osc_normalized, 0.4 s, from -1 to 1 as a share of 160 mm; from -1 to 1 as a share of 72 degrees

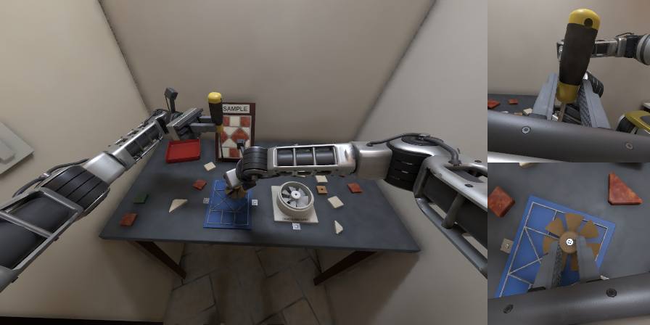R 478 21 75, 42 24 -87, 49 -87 0, 19. L 499 74 292, -39 -89 22, -92 40 0, 27. Base. Head 0 45. Camera 122 0 525, 71 0 -71, 0 -100 0

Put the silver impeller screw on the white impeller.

[0.049, 0.026, -0.106, 0.000, 0.000, 0.000, 0.65, 0.000, 0.000, 0.000, 0.000, 0.000, 0.000, 1.00, 0.000, 0.000, 0.000, 0.000, 0.000]
